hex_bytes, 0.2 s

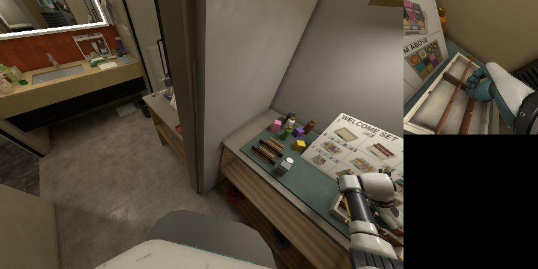R 718 659 115, 12 99 0, 65 -8 -76, 0, tips 15 39 124, 23 54 125, 7 53 125, -10 43 56, -22 42 51. Base. Camera 717, 0 75 66, 100 0 0

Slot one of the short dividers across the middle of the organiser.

8017FA83E7E98087E4FFF800800800800800800800800800800800800800800800800800800
